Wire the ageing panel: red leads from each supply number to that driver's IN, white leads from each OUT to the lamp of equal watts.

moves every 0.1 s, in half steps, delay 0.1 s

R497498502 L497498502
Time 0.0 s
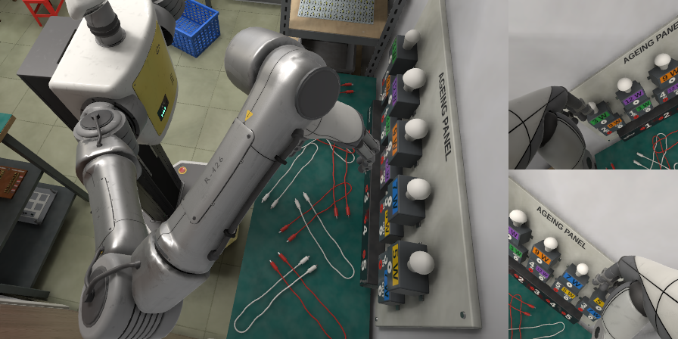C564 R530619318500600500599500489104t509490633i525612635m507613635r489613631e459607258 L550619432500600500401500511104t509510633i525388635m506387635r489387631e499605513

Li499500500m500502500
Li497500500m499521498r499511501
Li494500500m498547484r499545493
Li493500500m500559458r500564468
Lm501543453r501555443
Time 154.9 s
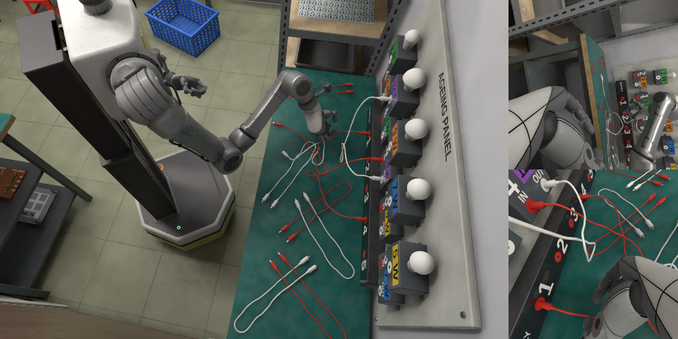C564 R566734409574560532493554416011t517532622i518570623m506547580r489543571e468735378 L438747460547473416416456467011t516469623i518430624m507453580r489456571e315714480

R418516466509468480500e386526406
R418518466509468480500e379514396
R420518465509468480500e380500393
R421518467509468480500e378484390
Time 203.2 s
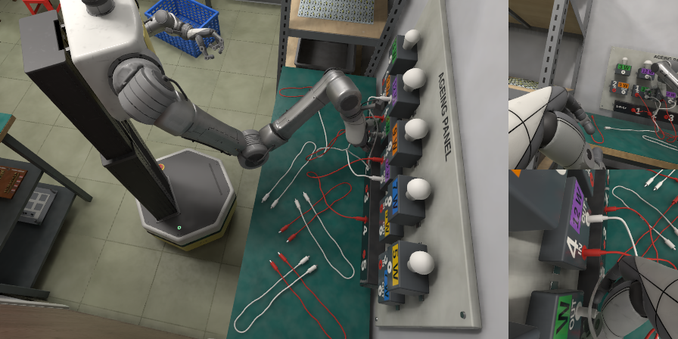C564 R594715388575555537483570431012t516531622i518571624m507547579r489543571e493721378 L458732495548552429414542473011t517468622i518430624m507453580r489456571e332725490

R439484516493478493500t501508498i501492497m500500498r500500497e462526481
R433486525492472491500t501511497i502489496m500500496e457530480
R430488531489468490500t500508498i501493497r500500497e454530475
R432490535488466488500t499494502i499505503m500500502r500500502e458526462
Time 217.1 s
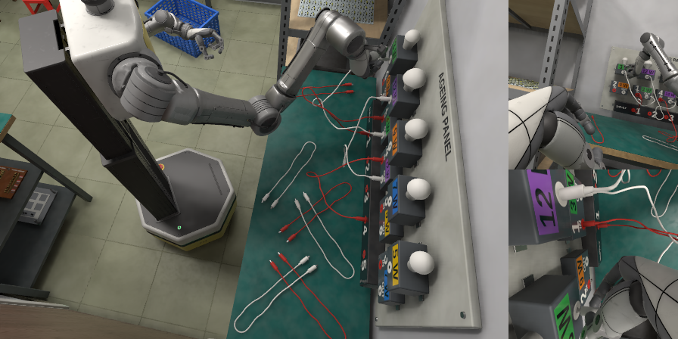C564 R598683437579524557489596475000t518538622i519560623m507548569r489546561e502707400 L458732495548552429414542473011t517468622i518430624m507453580r489456571e332725490

R503498498t504532483i507472479m500501499r500501499
R507500496t503529485i506473481r500501498
R511500495t504532482i507470478
R515500493t505536479i508468474
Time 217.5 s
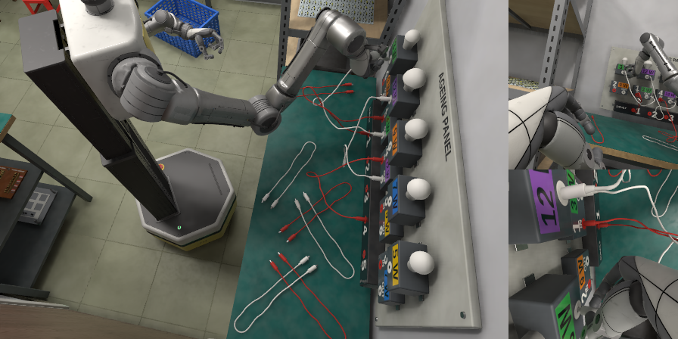C564 R599683437579524557489596475000t518539622i519560623m507549568r489547561e503706400 L458732495548552429414542473011t517468622i518430624m507453580r489456571e332725490

R516500492t505535479
R518500491t505535480
R516500492t505535480
Rt505535480
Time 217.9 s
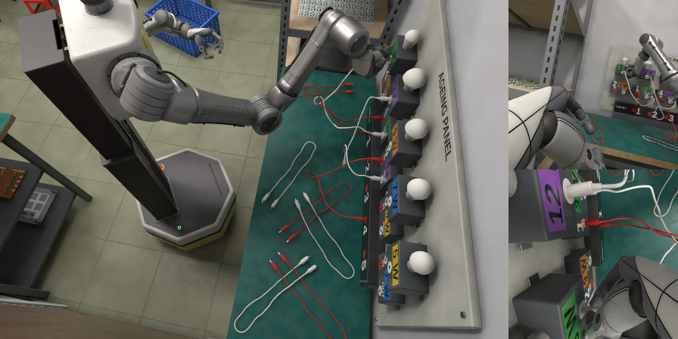C564 R600682437579524557489596475000t518540622i519561623m507549568r489547560e504705400 L457732495548552429414543472011t517468622i518430624m507453580r489456571e332725490

Rt505534480i508467475
R514502492t505534480
Rt505534480
Rt503527486i506473483
Rt501510497i502490496
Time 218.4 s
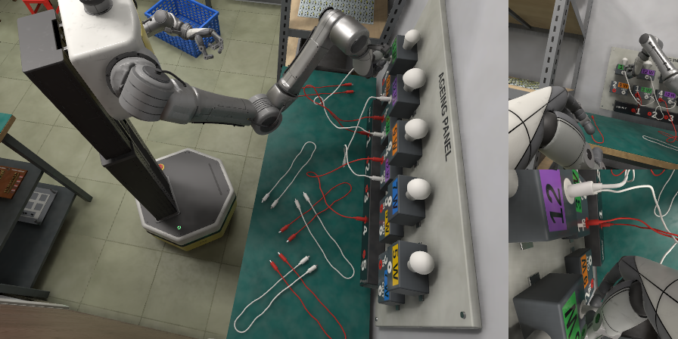C564 R600682437579524557489596475000t518540622i519561623m507549568r489547560e504705400 L457732495548552429414543472011t517468622i518430624m507453580r489456571e332725490

R510500494t500499500i500500501
R507500496i500501500
R500498500t500499500
R487496501i500502500
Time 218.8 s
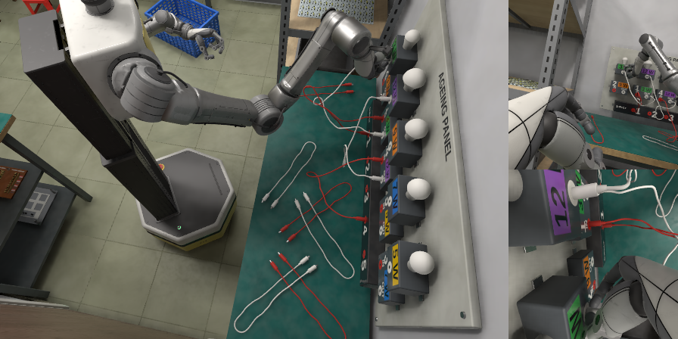C564 R602683436579524556489596475002t518538622i519562623m507549568r489547560e504705400 L458732495548552429414542473011t517468622i518430624m507453580r489456571e332725490

R476494499t500498500i500504500
R463492490499498498500t499494500i499507500m500499503r500499503
R454490479498494497500m500499506r500497507e487520487
R448486469493488493500m500500506r500497508e486526473
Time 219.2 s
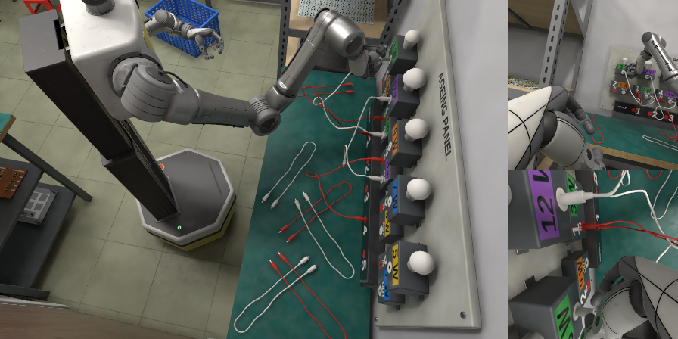C564 R594681435578523558491596474009t517533622i518569623m507548571r489546563e501708399 L458732495548552429414542473011t517468622i518430624m507453580r489456571e332725490

R442484463488480488500m500500507r500498507e485530465
R437482459485474483500m499500506r500499505e484532456
R438482456486472481500m499499505e483530449
R438482456486470481500m500500502e485528446
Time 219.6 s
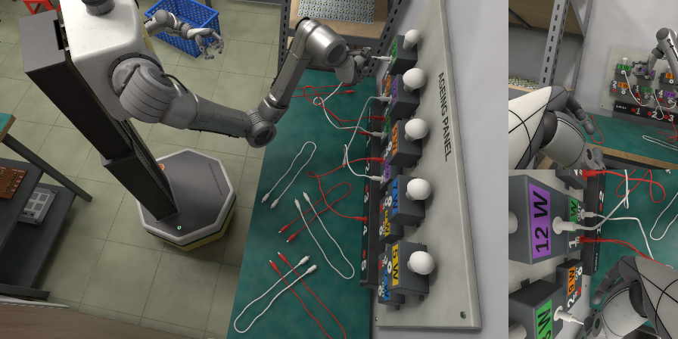C564 R583678428571521567504594466011t517532622i518570623m507548578r489543570e498713393 L458732495548552429414542473011t517468622i518430624m507453580r489456571e332725490

R439484455484470482500m500500502e489524429
R449496452483470480500m500500501e487526419
R457510446483470480500e478528403
R466526441484470482500e465530397
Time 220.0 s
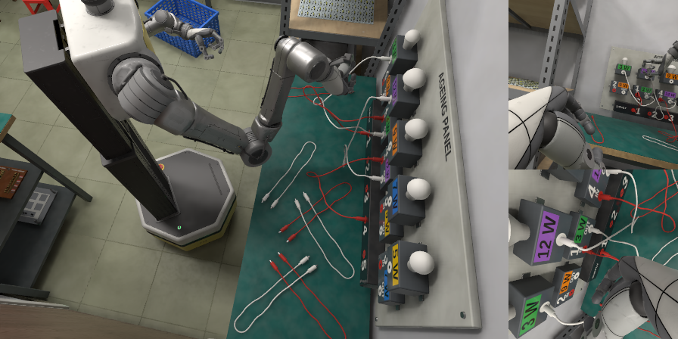C564 R570677419559520578526587458011t517532622i518570623m507547580r489543571e495719379 L458732495548552429414542473011t517468622i518430624m507453580r489456571e332725491

R474534439484470482500
R476540438486470481500
R477540436486470481500
R478540438483470480500
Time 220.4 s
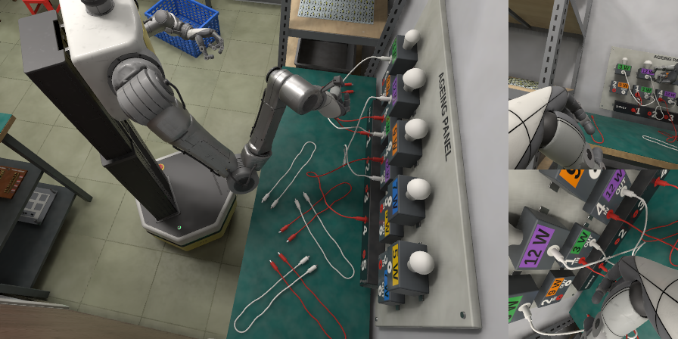C564 R564686405541524588550575457011t517532622i518570623m507547580r489543571e482727353 L458732495548552429414542473011t517468622i518430624m507453580r489456571e332725491

R478540438483470480500
R477540439486472481500
R477540439486472481500
R477540439484472482500
